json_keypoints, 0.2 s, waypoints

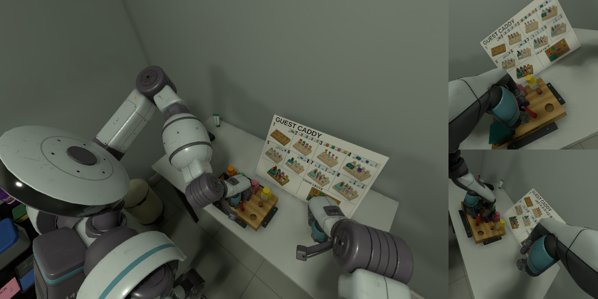R 495 -457 1031, 1 0 -100, 83 56 0, 4, tips 21 41 153, 24 76 155, 9 54 93. L 485 -198 918, 2 0 -100, -100 1 -2, 12, tips 22 -35 153, 23 -81 155, 9 -55 84. Camera 221 -454 1634, 45 50 -74, 63 -76 -13
{"right": {"points": [494.0, -456.7, 1150.9, 484.6, -463.7, 1030.8, 504.8, -450.2, 1030.9], "thumb": [21.0, 40.5, 152.7], "index": [23.6, 76.1, 154.8], "middle": [9.0, 54.2, 92.6]}, "left": {"points": [483.5, -197.4, 1037.9, 469.2, -197.8, 917.7, 501.6, -198.1, 918.2], "thumb": [21.7, -35.0, 152.9], "index": [23.0, -80.7, 154.9], "middle": [9.0, -54.8, 84.2]}}

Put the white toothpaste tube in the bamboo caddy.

{"right": {"points": [493.2, -456.5, 1151.0, 483.9, -463.5, 1031.0, 504.0, -450.1, 1031.1], "thumb": [20.9, 40.3, 152.8], "index": [23.5, 76.1, 154.8], "middle": [8.9, 54.2, 92.4]}, "left": {"points": [483.4, -197.5, 1066.9, 469.1, -197.8, 946.7, 501.4, -198.1, 947.2], "thumb": [21.7, -35.5, 152.9], "index": [22.9, -80.9, 154.9], "middle": [9.0, -55.8, 89.2]}}
